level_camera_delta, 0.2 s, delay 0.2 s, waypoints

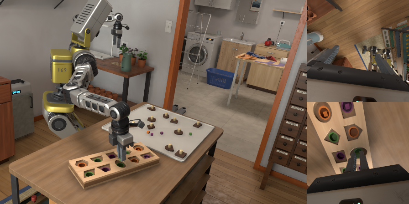R -47 621 944, 11 99 9, 60 0 -80, 12. L -238 401 2145, 0 100 0, 37 0 -93, 110. Base. Camera 690, 5 36 93, 99 -13 0

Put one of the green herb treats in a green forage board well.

R500510501500501500488 B500500500
